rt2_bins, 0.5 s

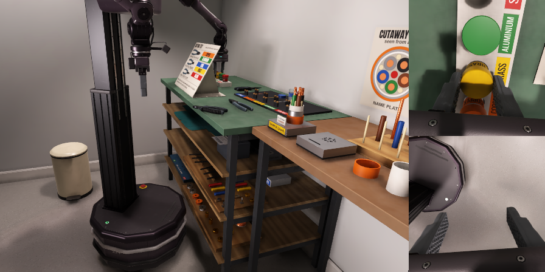R 229 -284 982, 0 0 -100, 50 -87 0, 75. L 256 699 923, 0 0 -100, -81 -59 0, 40. Base. Camera 730 -1181 1187, -27 90 -35, 96 29 2

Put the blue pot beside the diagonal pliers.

0 128 128 128 128 128 128 82 128 128 128 128 128 128 128 128 128 128
